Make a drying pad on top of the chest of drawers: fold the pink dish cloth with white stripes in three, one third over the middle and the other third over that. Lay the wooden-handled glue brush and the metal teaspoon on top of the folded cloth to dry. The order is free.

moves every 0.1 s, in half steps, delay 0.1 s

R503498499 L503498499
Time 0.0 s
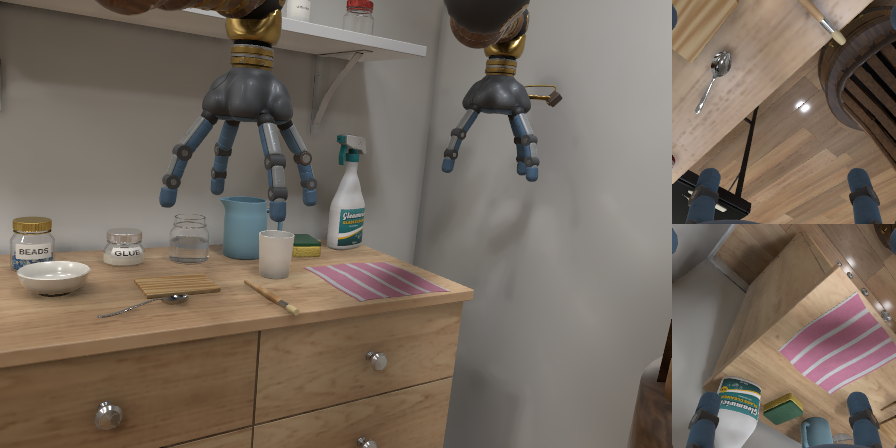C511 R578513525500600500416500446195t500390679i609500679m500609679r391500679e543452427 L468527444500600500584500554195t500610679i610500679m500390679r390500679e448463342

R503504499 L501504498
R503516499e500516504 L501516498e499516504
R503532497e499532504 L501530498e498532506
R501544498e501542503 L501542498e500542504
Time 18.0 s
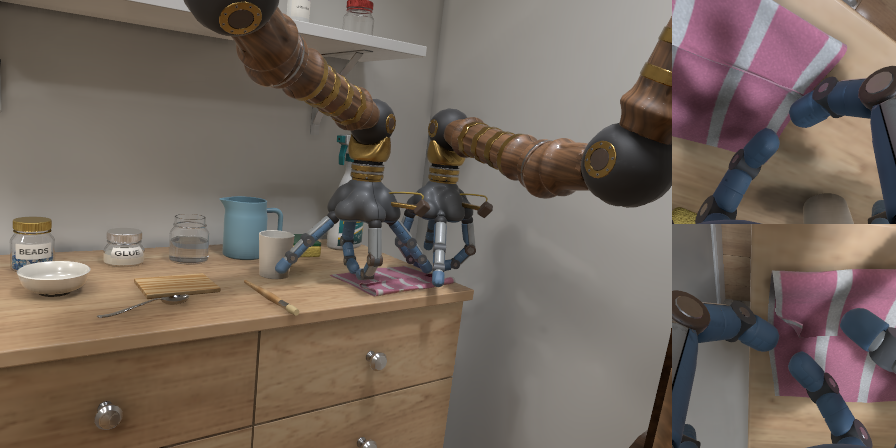C511 R554567517500600500400500508023t500478663i646500657m500521663r354500658e593502419 L515567491500600500533500406024t500522663i644500659m500479662r354500658e467462404

R502484533500438500500 L465482501500480500500
R498486532500434500500 L468486504500478500500
R494488530502434501500 L471492508500476500500
R490494526502434501500 L476496512500474500500
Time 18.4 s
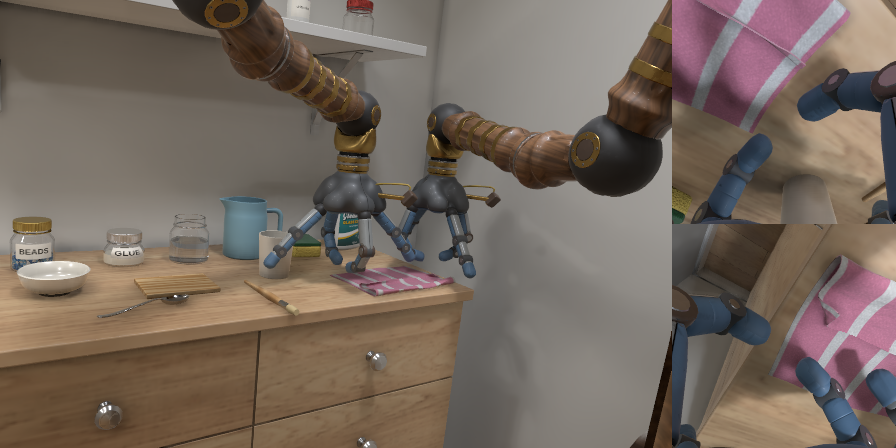C511 R555564524500600500407500462036t500472663i646500657m500528663r354500658e591499426 L508564492500600500547500412036t500528663i646500657m500472663r354500658e464461403

R482496523500434500500 L483496517500472500500
R478500517501434498500 L490500520502474501500
R472502510503434499500 L496504522502474501500
R468506504502434501500 L505506526500476500500
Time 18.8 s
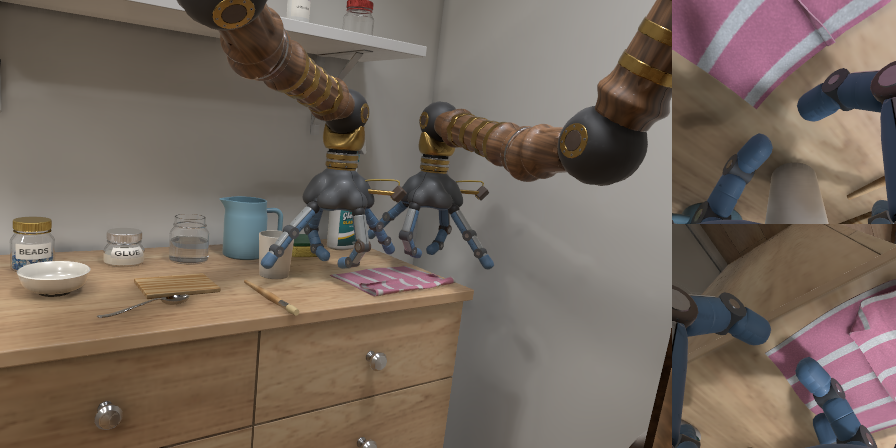C511 R551564530501600500444500417036t500472663i646500657m500528663r354500658e589496433 L503564497501600500566499425036t500528663i646500657m500472663r354500658e467461405

R469504503500440500500 L507506525500478500500
R475504499500454500500 L507506520502482501500
R482504497502470501500 L504504512502490501500
R491500496502486501500 L503498503502496501500
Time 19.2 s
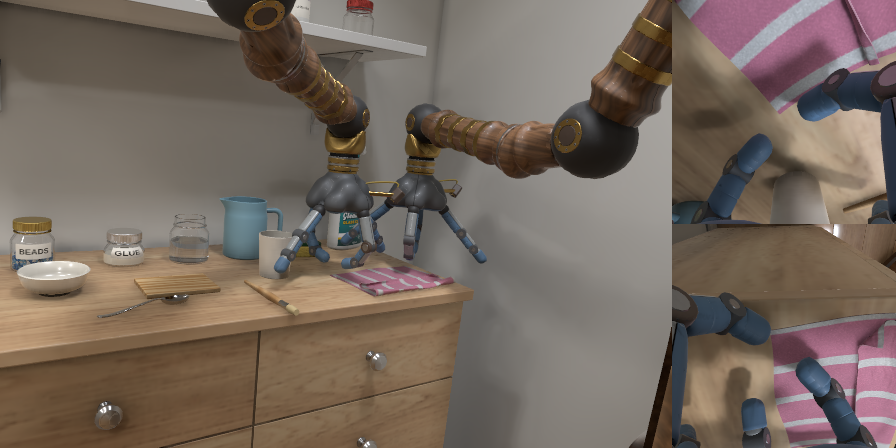C511 R545565531501600500479500402036t500472663i646500657m500528663r354500658e589495436 L505565502501600499577499436036t500528663i646500657m500472663r354500658e473460409

hold
hold
hold
R497510497500498500500 L500510496500496500500
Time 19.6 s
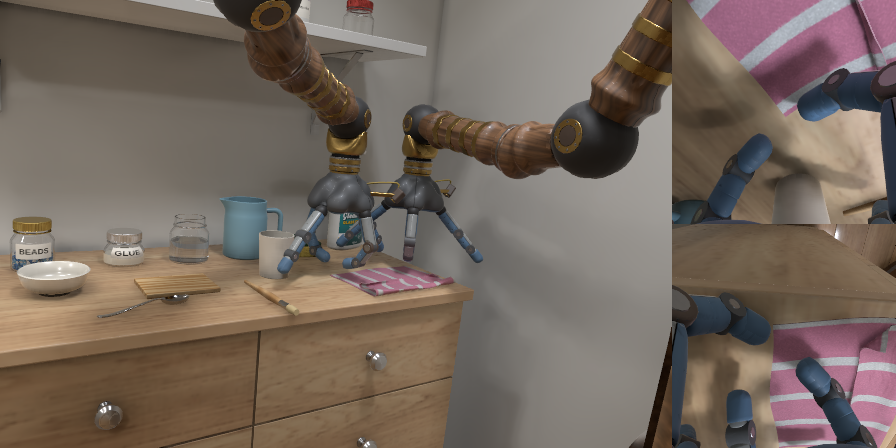C511 R544565531500600501485501401036t500472663i646500657m500528663r354500658e589495436 L505565503500600500578500437036t500528663i646500657m500472663r354500658e474460409

R493522497497494501500 L500520494500492500500
R494522498 L501522492500494500500e517500507
R497518497500498500500 L499518493502496501500
R498514495 L500514496502498501500
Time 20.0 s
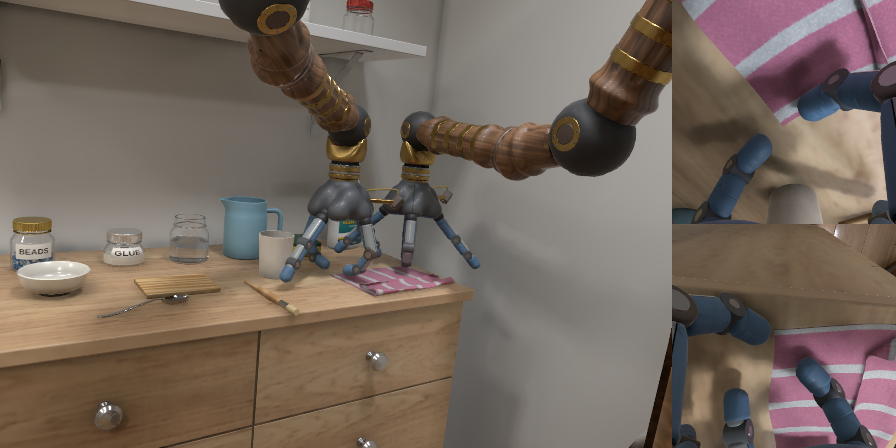C511 R543570531500600499488499401036t500472663i646500657m500528663r354500658e588494437 L505570503500600500580500441036t500528663i646500657m500472663r354500658e476461409

R500510496 L500512496
R499506497
Rt500503500m499498500 Lt500498501m500502500
R500504496t500505501m500496501 L500504496t500496502m500504501
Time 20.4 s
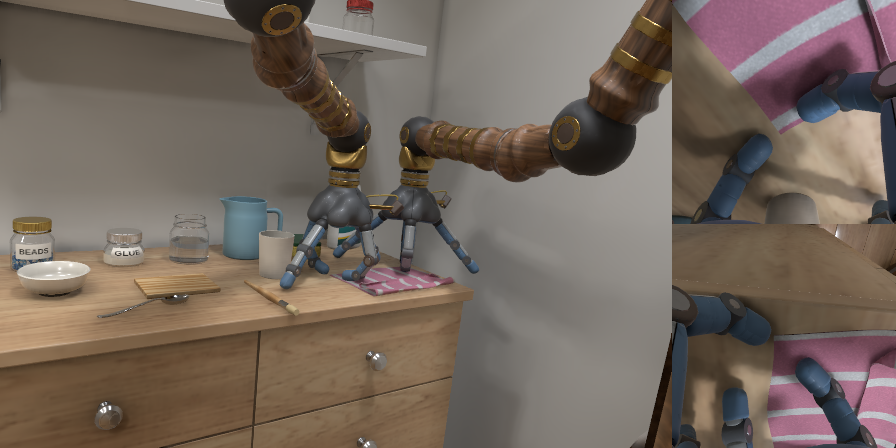C511 R543571531500600500488500401035t500472662i646500657m500527662r354500658e588494437 L505572502500600500581500441035t500527662i646500657m500473662r354500658e477461410

R499504491 L502504494
R500504489t500504501m500496501 L506504491t500497502m500504501
R500504489t500504501m500496501 L506504491t500497501m500504500
R500504489t500504501m500496501 L504504491t500497502m500504501
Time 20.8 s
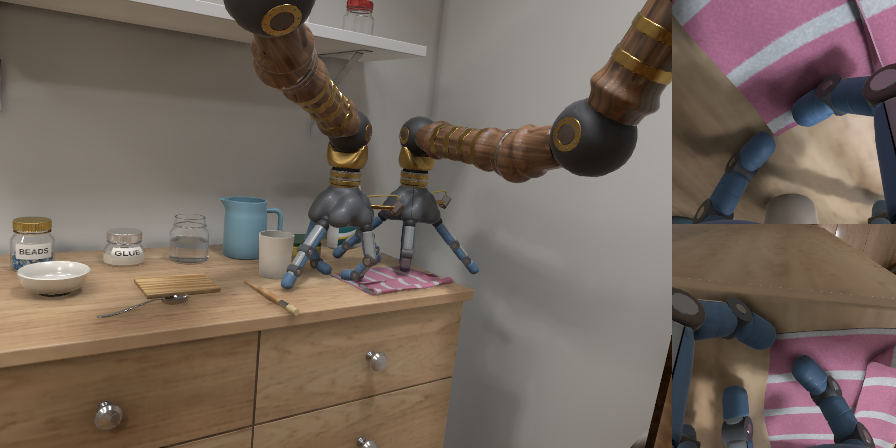C511 R542572530500600500488500401025t500478662i646500657m500523662r354500658e588495436 L506572502500600500581500441025t500521661i646500657m500477662r354500658e477461409

R500504489t500504501m500496501 L504504491t500497502m500504501
R500504489t500504501m500496501 L506502491t500497502m500504501
R500504489t500504501m500496501 L506504491t500497502m500504501
R500504489t500504501m500496501 L504504491t500496501m500504500
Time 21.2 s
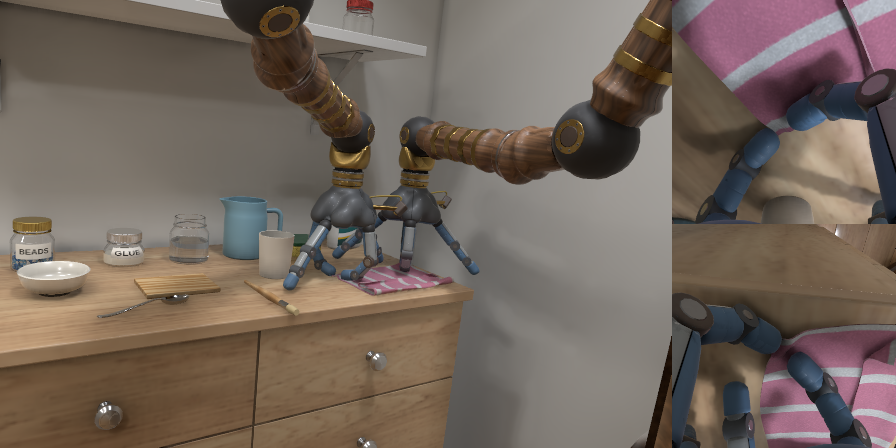C511 R542572529500600500488500401012t500485662i646500657m500517662r354500658e589496435 L507572501500600500581500441013t500515662i646500657m500482662r354500658e477462409

R500504489t500504501m500496501 L504504491m500504501
Rt500504501m500496501 L503504493t500496501m500504500
Rt500504501m500496501 Lm500504501
Rt500504501m500496501 Lt500497502m500504501
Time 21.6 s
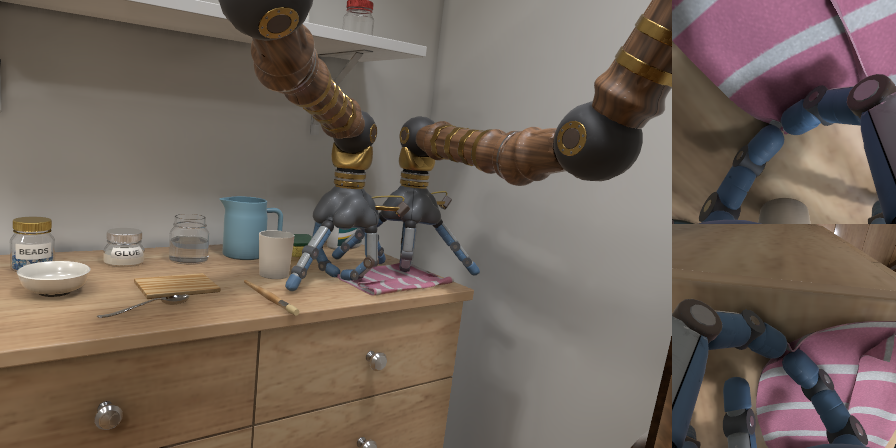C511 R542572528500600500488500401003t500490662i646500657m500512662r354500658e589496434 L508572501500600500581500441004t500511661i646500657m500487662r354500658e476462408

R501502496t500504500m500501501 L499502493t500497501m500504500
R502492494t500502498m500496498 L499492491t500501501m500505500
R504482495t500508493i497500503m500487490r505500505 L499480491t500498498i500500501m500505496
R506470496t500513488i493500506m500478483r508500506e494498498 L502470490t500491493i496500504m500514489r505500504
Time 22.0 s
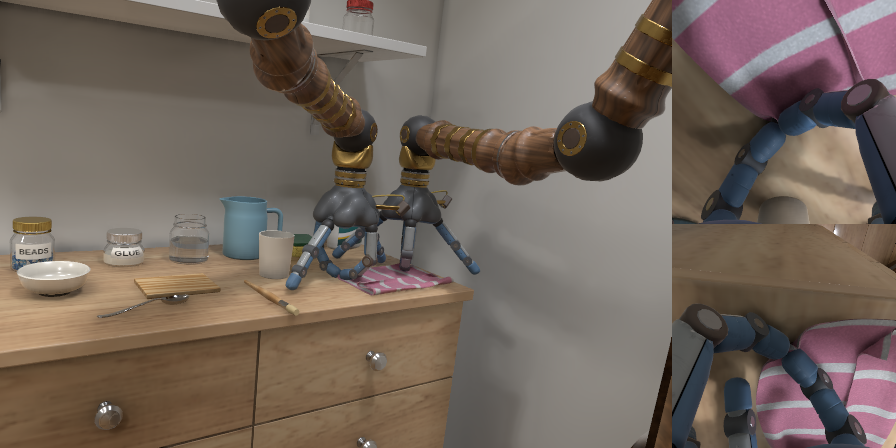C511 R542571527500600500488500401000t500492664i646500657m500512663r354500658e589496434 L508571500500600500581500441000t500509663i646500657m500489664r354500658e475463408

R509464493t500515486i491500508m500477480r508500506 L503466488t500485488i492500506m500520482r508500506
R513466490t500515487i492500507r508500506 L506466485t500484487i492500506m500522480r508500506
R516472491i492500506r508500506 L508470486i492500506r508500506
R510484496t500514488i492500506m500479482r508500505 L506484491i492500506r508500506
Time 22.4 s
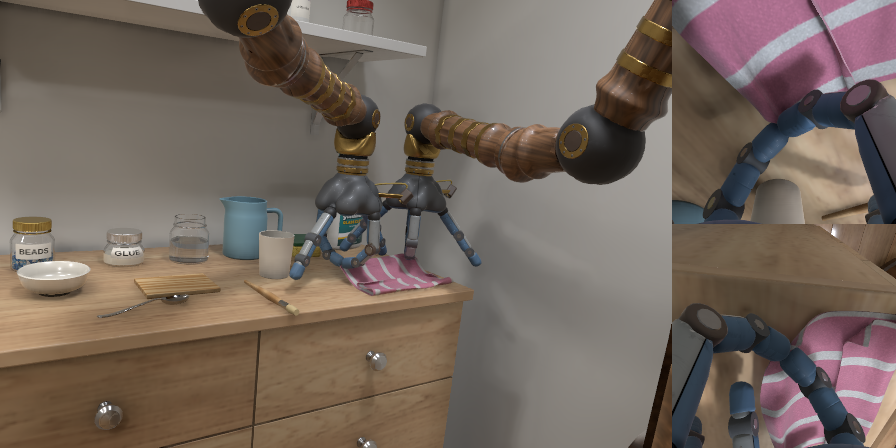C511 R544564527500600500489500401000t500493662i638500664m500509662r363500664e589497432 L509564498500600501581500441000t500507662i639500663m500491662r361500663e470462406

Ri494500504r508500505 Li492500505r508500505
Ri494500504r508500505 Li492500505r508500505
Ri497500502r508500505 L497498497i492500505r508500505
Ri497500502r509500505 Li492500505r507500504
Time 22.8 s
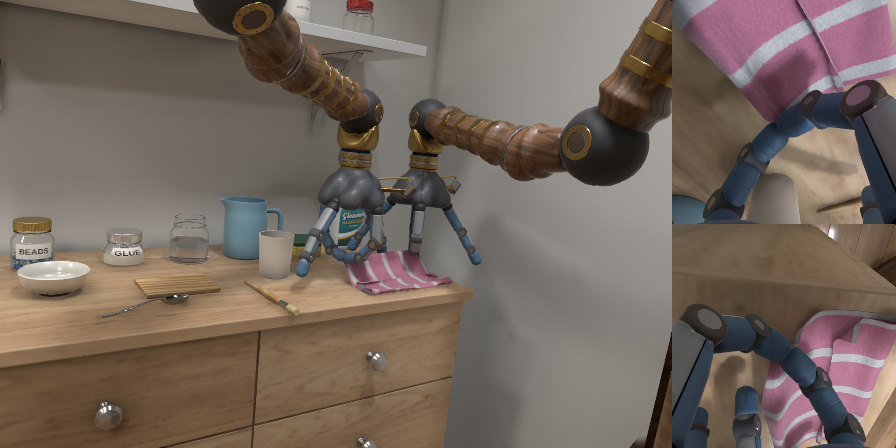C511 R546563526500600500488500401000t500493662i630500671m500509662r372500671e590497431 L510562498500600500581500441000t500507662i630500669m500491662r370500669e470462405

Rr508500504 Li491500505r507500504
L500498496i491500504r507500504
R501496496t500513489m500480484r504500502 L500498496t500487489i493500504m500520483r506500503e501492507
R506494491t500511491m500483487r503500501 L506496490t500489491i495500502m500517486r506500503
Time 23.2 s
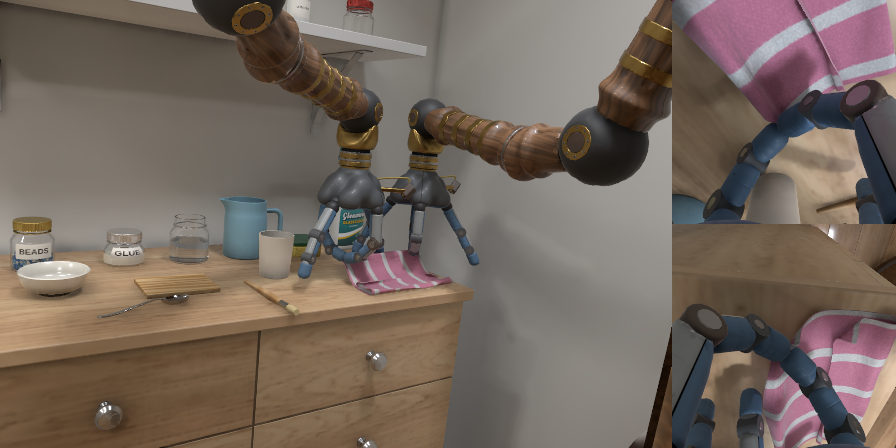C511 R546562526500600500488500401000t500493662i627500672m500509662r382500676e590497431 L509562498500600500581500441000t500507662i620500675m500491662r378500674e469462405

R513490484t500509492m500485488 L513490479t500490492m500515488
R521488474t500509493m500487490 L520488465t500491493m500513490
R529486466t500508494m500488491 L525486458t500492493
R533494460 L529492455t500492494m500512491
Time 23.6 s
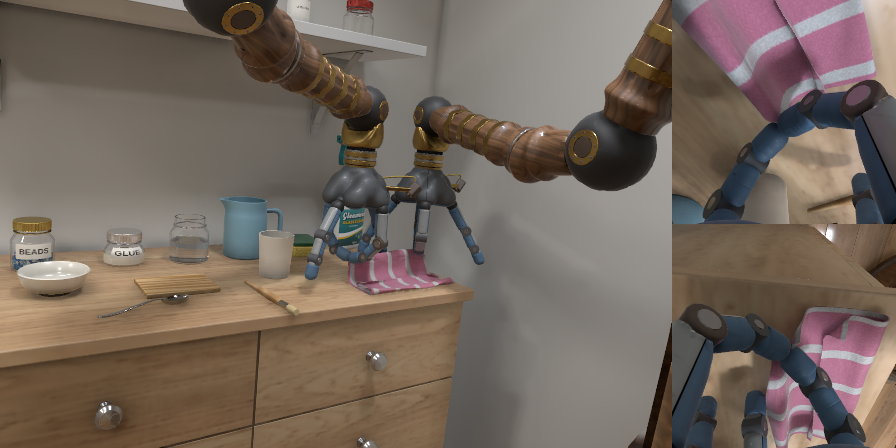C511 R548561523500600500488500401000t500493662i627500672m500509662r385500677e592499428 L512561494500600500581500441000t500507663i615500677m500491662r384500677e467463403

R533502460t500507494m500489492 L532502457t500493494m500511491e496512488
R531514461 L530516458m500511492
R527524465 L526524463t500493494
R521524474t500507495m500490493 L520524471498500499500
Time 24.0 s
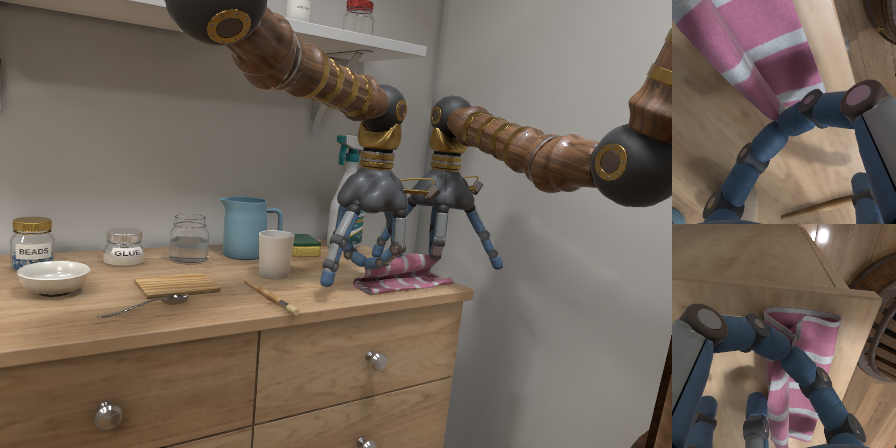C511 R555561515500600500489500401000t500492663i627500672m500510662r385500677e597503419 L519561485500600501581501441000t500508663i615500677m500491663r384500677e465467398

R514518480r499500500 L512516481i501500500m500510492
R509510488t500503496i505500497m500494495r492500496 L508510486t500497496i509500496m500506494r492500497
R505504493t500496498i509500493m500501498r483500491 L504506491t500504498i517500491m500499498r483500491
R505504493t500492500i516500487m500506500r478500487 L503504493t500508500i521500488m500493500r478500487
